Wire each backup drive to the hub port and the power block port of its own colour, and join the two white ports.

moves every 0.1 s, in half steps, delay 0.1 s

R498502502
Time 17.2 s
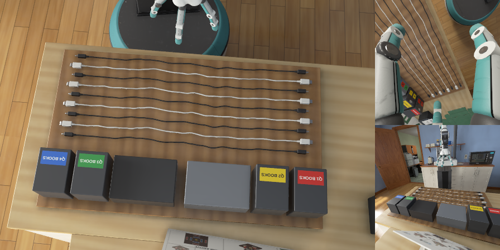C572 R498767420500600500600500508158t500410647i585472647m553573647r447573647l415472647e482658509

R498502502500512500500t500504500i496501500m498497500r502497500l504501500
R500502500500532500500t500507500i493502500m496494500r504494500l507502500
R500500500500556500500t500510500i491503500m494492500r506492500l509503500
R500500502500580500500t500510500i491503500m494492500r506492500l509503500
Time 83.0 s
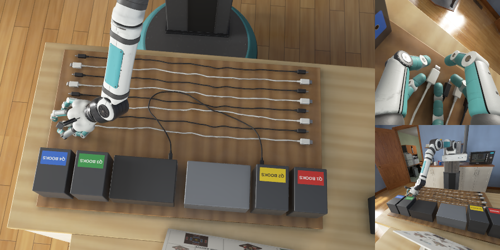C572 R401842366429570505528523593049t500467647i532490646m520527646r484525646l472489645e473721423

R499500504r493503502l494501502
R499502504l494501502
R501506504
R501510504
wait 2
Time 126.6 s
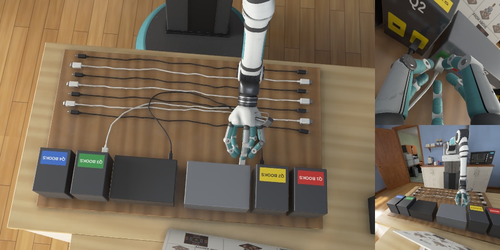C572 R542838340493550414406527523034t500475647i525492647m515520647r485520647l475492647e537710421

R498498492t500502499i496501498m498497498r503497498l503501498
Rt500507497i490503495m494491495r506491495l510503495
Rt500500501i501500501m501501501r499501501l499499501
Rt500501500i499500500m500499500r501499500l500500501
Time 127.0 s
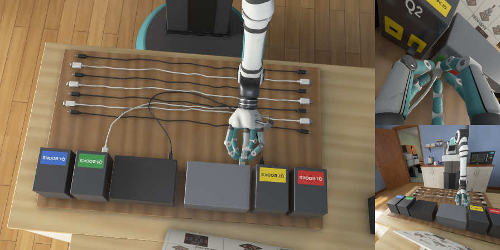C572 R542838337493550414406527523027t500478646i521493645m512517645r488517645l479493645e536710420

Rt500496502i505498503m504505503r496505503l495499503
Rt500500501i502499502m501502502r499501502l498500502
Rt500503501i499501502m499499502r501498502l502501502
Ri494502501l506502501
Rt500505500i495502500m497496500r504495500l505502500
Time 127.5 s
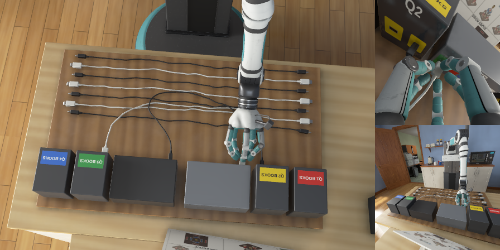C572 R542838337493550414406527523025t500480647i521493647m512517647r488517647l479493647e536710420

Rt500505500i494502499m496495499r502497499l506502499
Rt500505497i492502496m495493496r506492495l509503495
Rt500517490i478507486m486481486r515478484l525507485
Rt500521487i475508482m484478482r518474479l529509480
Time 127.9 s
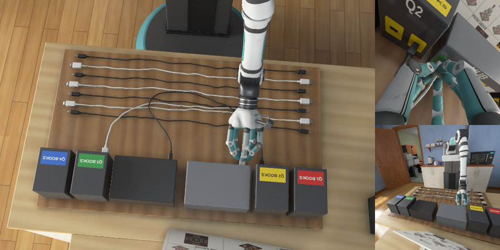C572 R542838338493550414406527523017t500483647i513496646m509512646r490515648l483495647e536710420

Rm485479482
Rt500523485i477508482m483477479r519472476l531509477
Rt500525483i475509479m481475475r520470472l533509473
Rt500527481i473510476m480473472r522468469l535510470
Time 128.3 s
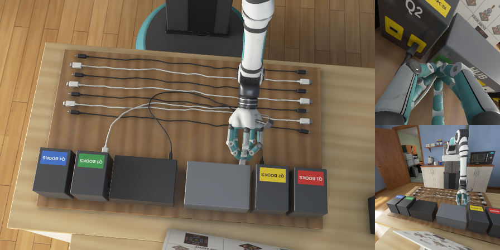C572 R542837338493550413406527523013t500484646i507497642m507510645r492513647l486497646e536710420

R500502498i474510477m481474473r521469470l535510471
Rt500526482i475509478m481474474r521469471
Rl534509472
R499502494t500525483i476509479m482475475r520469472l534509473
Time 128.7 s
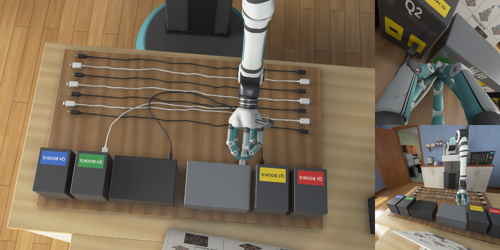C572 R541837338493550413406527523012t500485646i506497642m507510645r492513647l486497646e536710420

R498502492
R498502490
R497502488t500524484i477509481m483476477r520470473l533509474
R497502486
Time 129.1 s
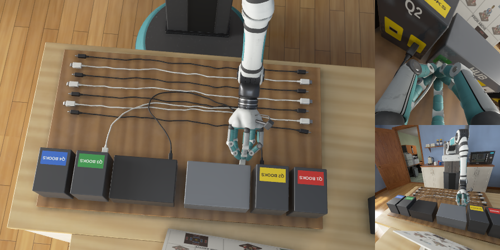C572 R541837337493550414406527523012t500485646i506497642m507510645r492513647l485497646e536710420

R497500484
R496500480
R496500480t500522485i480508482m483478478r515471475
Ri482507485m484479480r515472477l534508475
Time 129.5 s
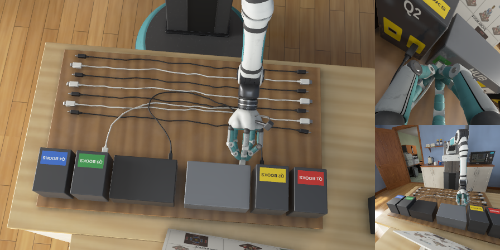C572 R541837337494550414406527523008t500488645i503498640m506508644r496513645l483497647e536710420

Rt500519487r514473477
R496500482498500500500
Rr515473477l535508474
hold
hold
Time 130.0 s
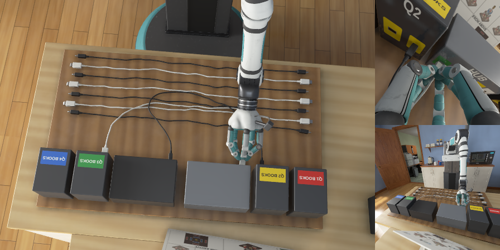C572 R541837337494550414406526522008t500488645i503498640m506508644r496513646l483497647e536710420

hold
hold
hold
R497502486
hold
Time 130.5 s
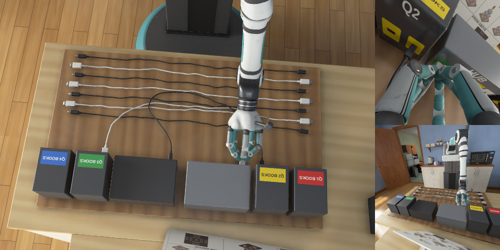C572 R541837336494550414406527522008t500488644i503498640m506508644r496513646l483497647e535710420

hold
R497500486
R497498486
R497496486
R497494486
hold
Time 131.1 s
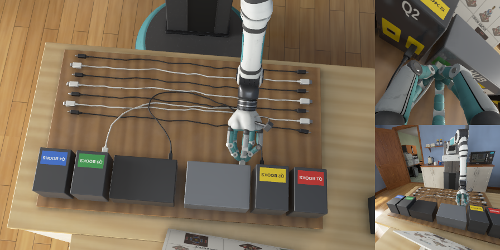C572 R541837336494550414406526522008t500488645i502498640m506508644r496513645l483497647e535709420

R499496486
R499496488
hold
hold
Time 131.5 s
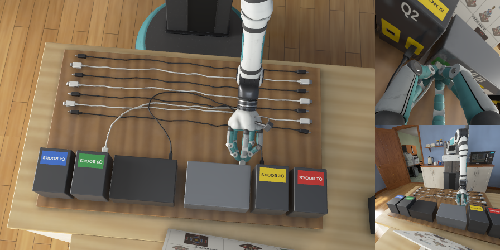C572 R541837336494551414406526522008t500488645i502499639m506508644r496513646l483497647e535709420

R497496486
R497496484
hold
R494498483
hold
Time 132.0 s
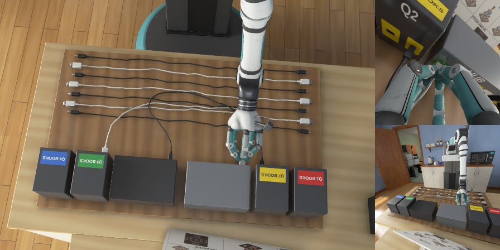C572 R541837336494551414406526522008t500488645i502498639m506508644r496513646l483497647e535709420

hold
hold
R497498488
R499498494
R498498498
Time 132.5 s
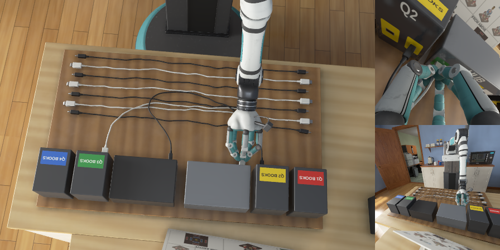C572 R541837336494551414406526522008t500488645i502498639m506508644r496513645l483498647e535709420

R498500500
R498502502
R498502502
hold
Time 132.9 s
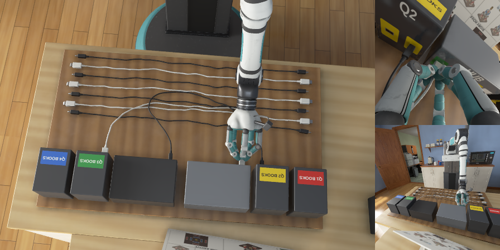C572 R540836336494550413406527522007t500488645i502498640m506508644r497512645l483497647e535709420

R500502502t500517489i486506489m486482484r512476481l531507478
Rt500513492i491504493m489486488r509480486l526506483
hold
Rt500512493i492504494m489487489r509481487l525506484
R499500504t500506495i500501498m494493493r504488491l517503489
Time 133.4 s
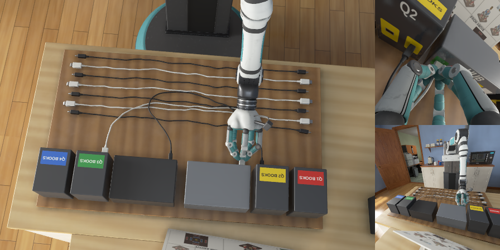C572 R541836336493550413406527522008t500488645i502498640m507508644r497512645l483497647e535709420

Rt500492500i515496504m504507500r494502498l500498496
R499500506t500483502i526493507m510516503r487512501l489494499
R500500510t500482502i526493508m510516503r487513502l487494500
R501500512r489512503l487495502
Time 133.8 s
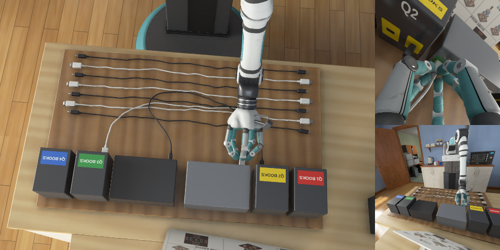C572 R541836337493550413406527522027t500476646i518494644m512517645r489517645l479493645e535709420

R499500513t500496501r495505502l494498501
R499498516r498502500
R500496518t500501500
R501494522
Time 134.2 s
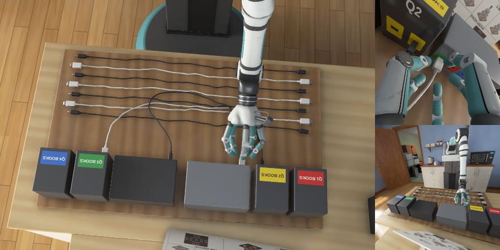C572 R541836340494550413406527522046t500469647i529491647m518524646r482525647l470490647e536708421

R500490527
R500482529
R500478529
R502472528
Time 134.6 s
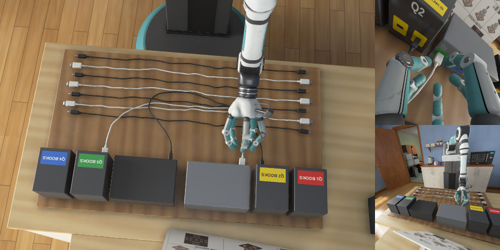C572 R541833345494550413406527522045t500469647i529491647m518525646r482525646l470490647e537704422

R498466531
R489452535
R473442538500504500500
R454438534502514500500
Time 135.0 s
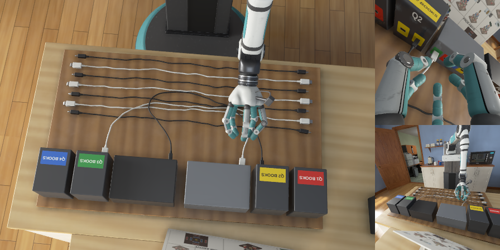C572 R540824352493550413406527522045t500469647i529491647m518525646r482525646l470490647e538696424

R441440531504526499500
R430454525504532499500
R423470523506536499500
R416484520506538499500
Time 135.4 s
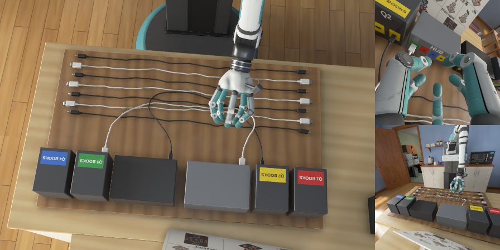C572 R527813358478552418412527540045t500469647i529491647m518525646r482525646l470490647e534682429

R415486516504538499500
R415492516506538499500
R415494516505538497500
R415496516505536497500
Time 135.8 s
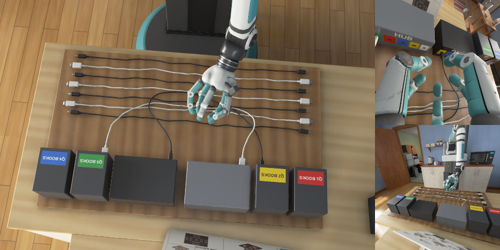C572 R508810362457556429427526564045t500469647i529491647m518525646r482525646l470490647e529677430

R415496514503536497500
R415498514503538497500
R415500514503538497500
R415500514503538495500
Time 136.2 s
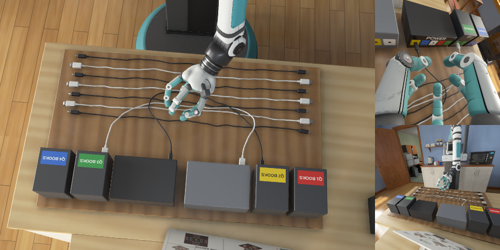C572 R490810365442559445448525582045t500469647i529491647m518525646r482525646l470490647e522676430

R413502514503536495500
R413504514503536495500
R413506514503536495500
R415508512503538495500
